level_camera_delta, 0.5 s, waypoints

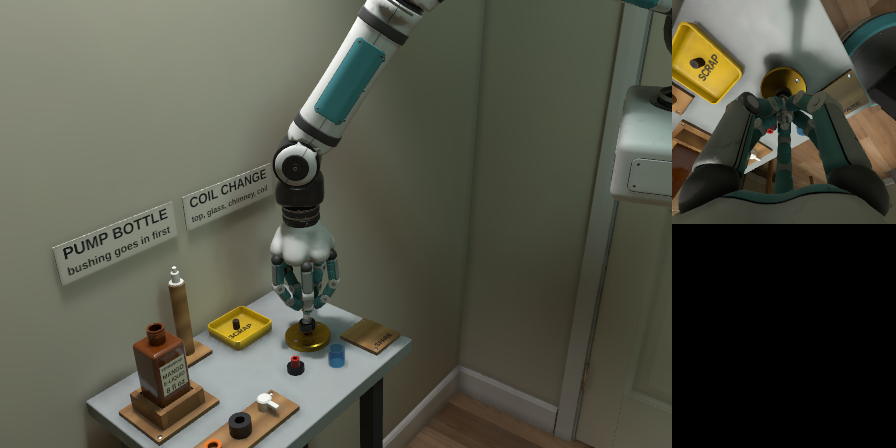R -66 562 892, 0 100 1, 69 0 -72, 17, tips 0 -16 147, 16 -5 146, 11 14 146, -9 13 147, -15 -5 147. Camera 641, -1 43 90, 100 3 0

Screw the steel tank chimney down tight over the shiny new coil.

R499500500500439500485t500510495i488505494m492490494r507487493l513503494
